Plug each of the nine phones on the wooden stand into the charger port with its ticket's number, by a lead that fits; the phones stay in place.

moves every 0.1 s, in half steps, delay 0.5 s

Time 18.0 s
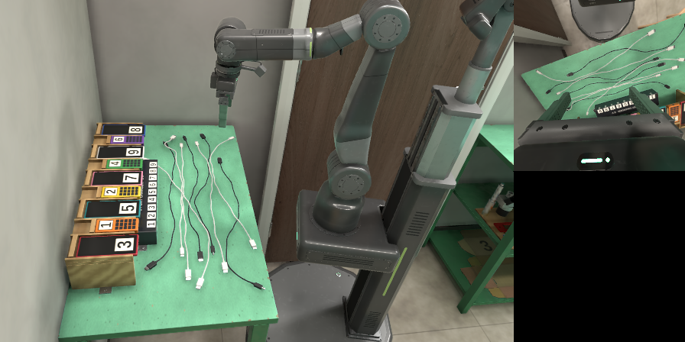C537 R491656514500600500493500400110e578572493

hold
R488506500500498500500
R467516501500496500500
R439528500500492500500
R416538501500490500500
R404546501500488500500
R400548502500488500500
R398548502500486502500
R398548502500486502500
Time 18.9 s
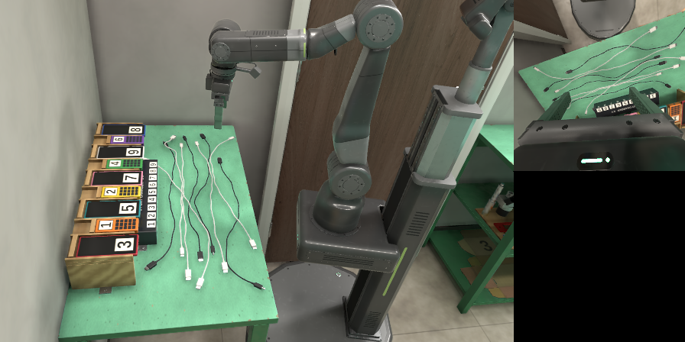C537 R487659514500600500496500400110e574572493

R402546502500488502500
R404544501500488502500
R420536500500490502500
R443526499500492500500
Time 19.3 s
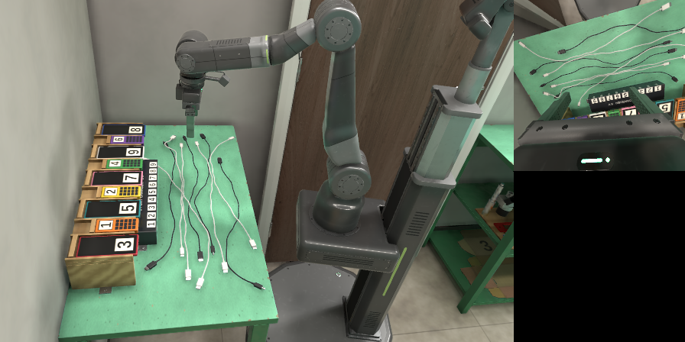C537 R465669515501600500505500400110e552577494

R469514500
R488504500498498502500
R500498500
R502496500500500502500
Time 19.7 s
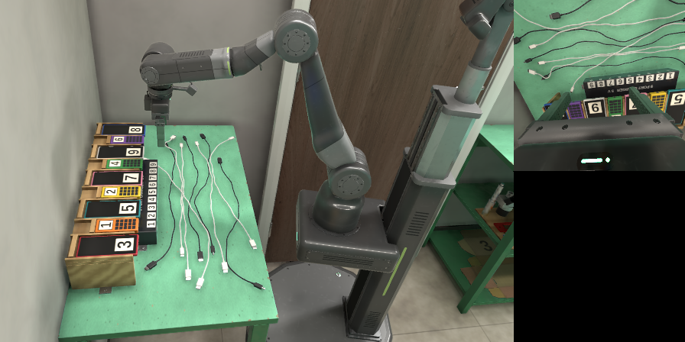C537 R444679515501600500514500401110e530586495

R502498500
hold
hold
hold
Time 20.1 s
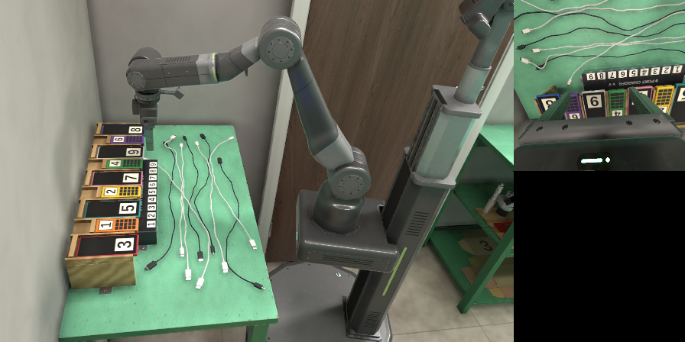C537 R437682515500600500517500402110e522591495

hold
hold
R504498499
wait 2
R503498495
R505498473
R505498444
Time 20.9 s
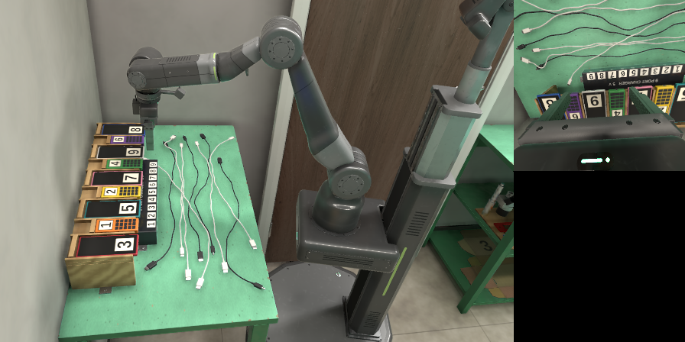C537 R438682515500600500517500402110e522591495

R509500413
R510500390
R512500379
R511498383
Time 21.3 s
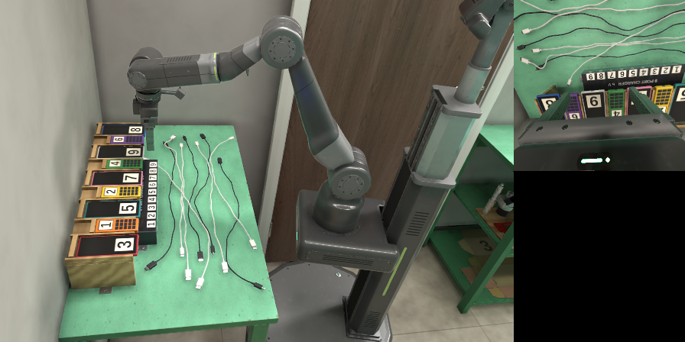C537 R438682514500600500517500401110e523591495

R510498408
R508500437
R504500469
hold
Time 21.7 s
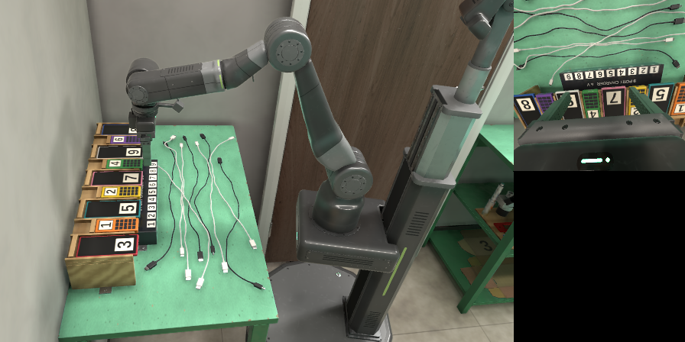C537 R440682494500600500517500402110e525589488

R502498502
hold
hold
hold
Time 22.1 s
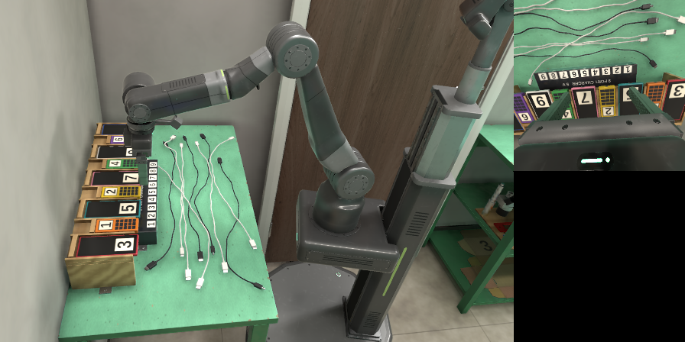C537 R441682476500600500517500402110e527589479

hold
hold
R501498504
hold
R502500502
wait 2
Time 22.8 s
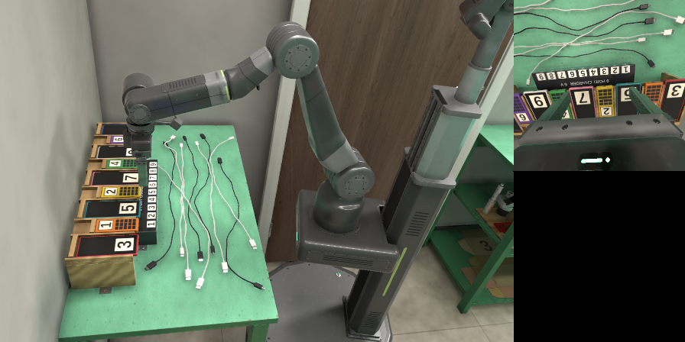C537 R441682475500600500517500402110e527589479

hold
hold
hold
R522506489498492502500
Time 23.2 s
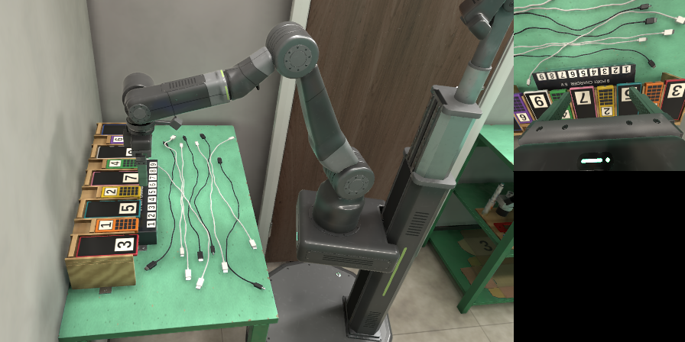C537 R441682476500600500517500402110e527589479

R545516479499484506500
R569524468498478513500
R585532458495472515481
R585540446493466516500
R573550436491464516500
R550558423491464516500
R528562415491466516500
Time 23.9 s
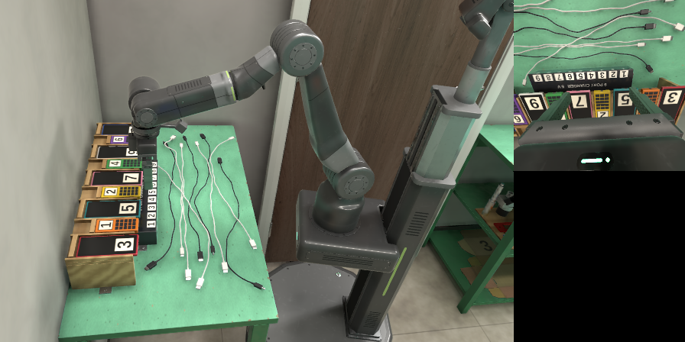C537 R446684473498600500523500403110e531586479

R510564410489466515500
R500562408488468513500
R488558411488468513500
R479554417488470511500
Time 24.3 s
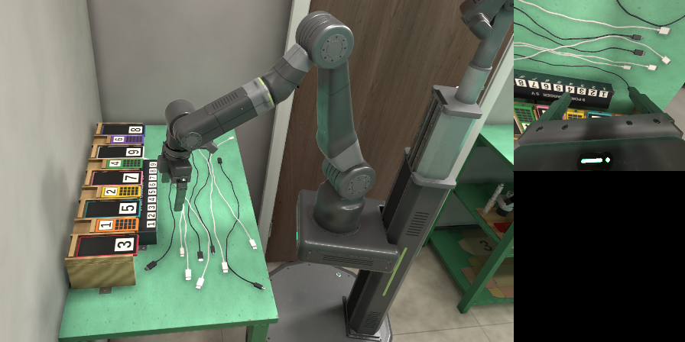C537 R463693462487599493546500411102e544580477

R479544437489478508500
R483530458493486506500
R492514481
hold
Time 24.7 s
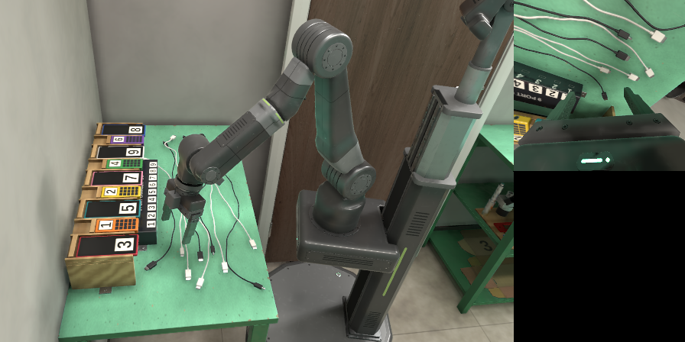C537 R466707442479596482567500425091e541584469

R500498502498500500500
hold
hold
hold
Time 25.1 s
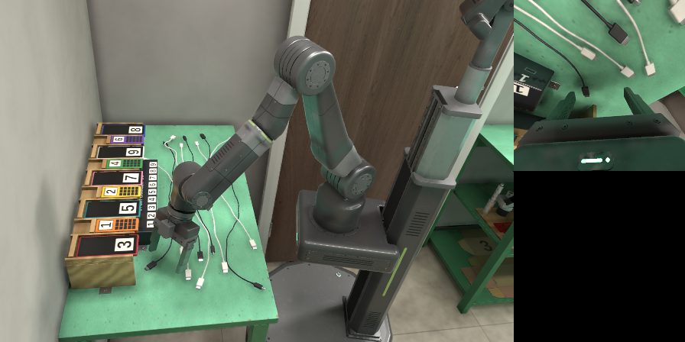C537 R462717428477593472579500438091e532590461

R498510500500502500500
R493520497500504500500
R493524495
R493522497500502500500
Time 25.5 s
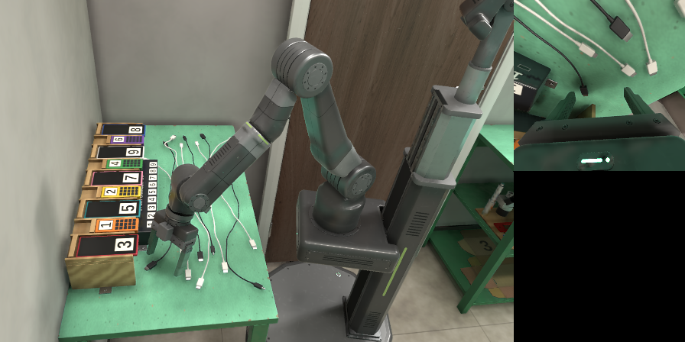C537 R462718427477593471579500439091e532591461

R498512498
R500502500
hold
R502498502500502500474
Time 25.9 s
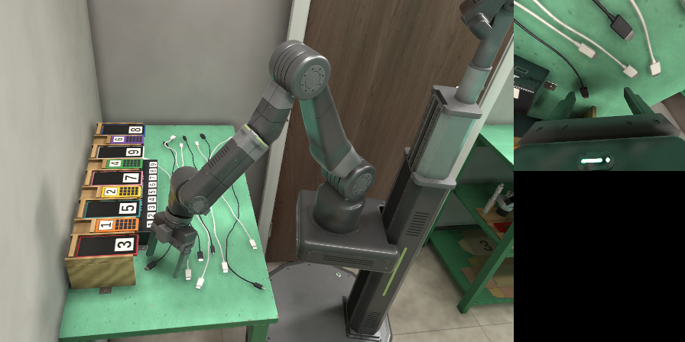C537 R461720427477593471578500438091e530592460

hold
hold
hold
hold
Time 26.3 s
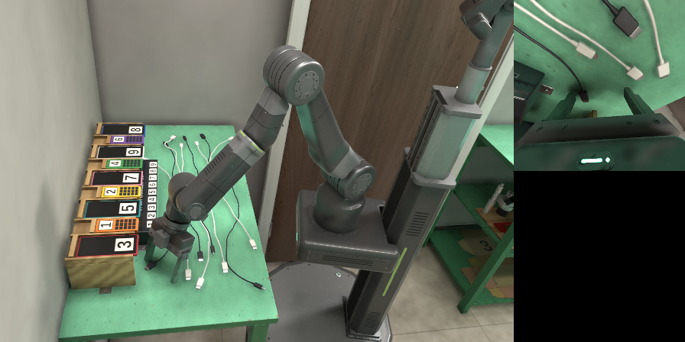C537 R460723426477593471578500437091e528594458

hold
R500498502498500500479
hold
hold
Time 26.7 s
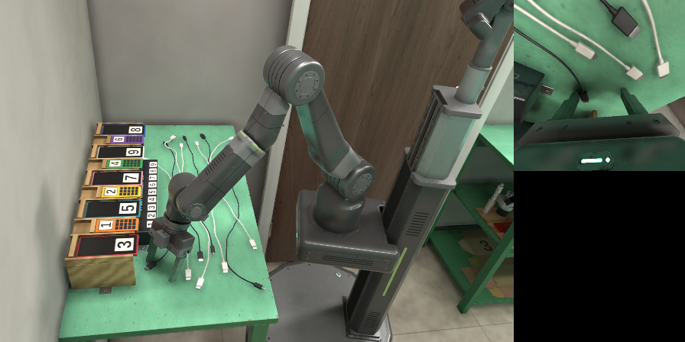C537 R460723426476593472577500436068e528594458

R502498502
R502498502500500500481
hold
hold
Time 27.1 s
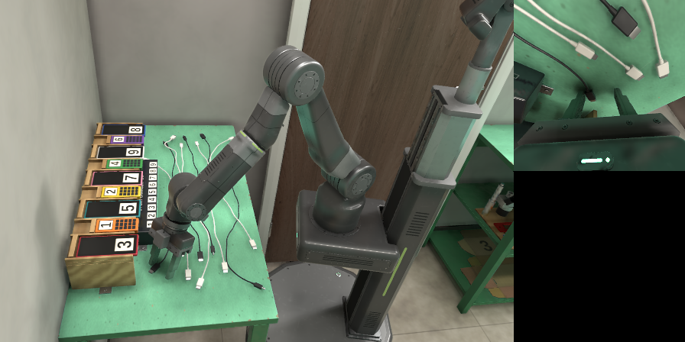C537 R460723426476593471577500436044e528594458

hold
hold
hold
hold
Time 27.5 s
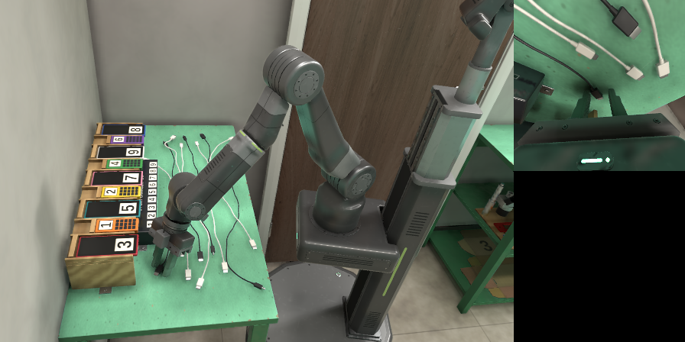C537 R460723426476593471577499436025e527594458

hold
hold
hold
hold
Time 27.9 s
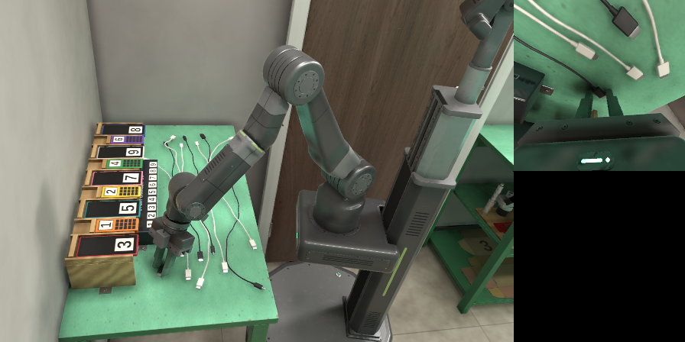C537 R460723426477593471577499436025e527594458

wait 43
R502498502507514494500
R505498503516528487500
R508500500519536482500
R509500502518540478500
R507500503516542476500
R507500503514542477500
R507500503512538477500
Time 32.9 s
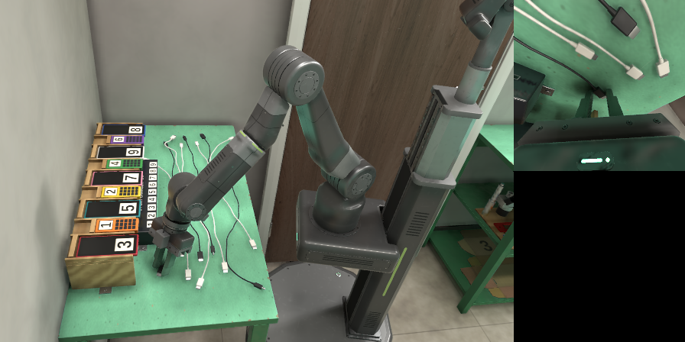C537 R460723427477594474574499433025e528594457

R507500503508530480490
R505502503504516489490
R502502502502506498475
R502502502
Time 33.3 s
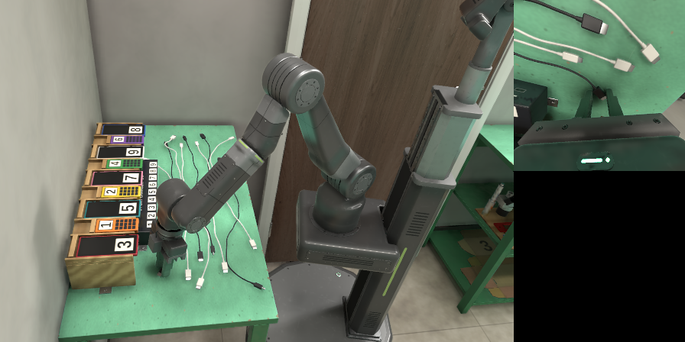C537 R461723427488599492552500415025e527597453

R502500502
hold
hold
hold
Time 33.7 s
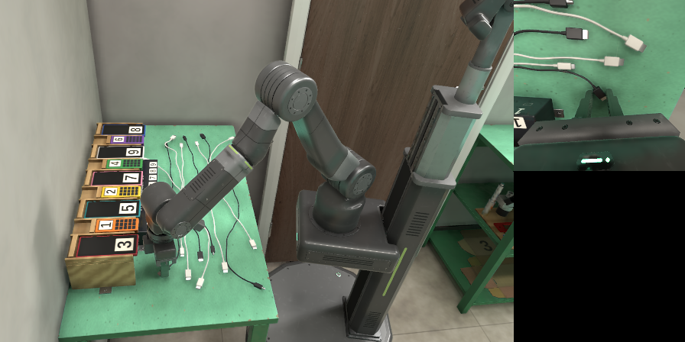C537 R462723427500600500532500405025e524600451

hold
hold
R502472502
R500444502
